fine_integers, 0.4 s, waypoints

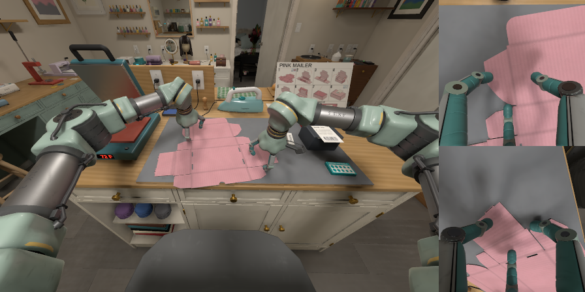R 517 -170 895, 21 0 -98, -49 86 -11, 72, tips 0 -45 146, 34 24 146, -39 23 146. L 685 144 904, 39 0 -92, 46 -87 19, 76, tips 0 45 147, 39 -22 147, -36 -30 146. Base. Head 1 41. Camera 110 1 1309, 75 1 -66, 2 -100 0
51666,-16979,89458,-7631,28339,-880,7182,0,-4512,14640,3413,2351,14589,-3913,2254,14631,68502,14401,90424,28868,7686,5814,7562,0,4523,14664,3898,-2233,14663,-3624,-3037,14639,0,0,0,175,7142

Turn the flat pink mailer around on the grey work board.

47193,-16386,89056,-7609,28423,-830,8608,0,-4553,14631,5183,3546,14691,-3940,2303,14636,68159,12529,89983,28857,7671,5892,7953,0,4536,14664,3925,-2244,14667,-4271,-3079,14765,-2,-14,-5,182,7141
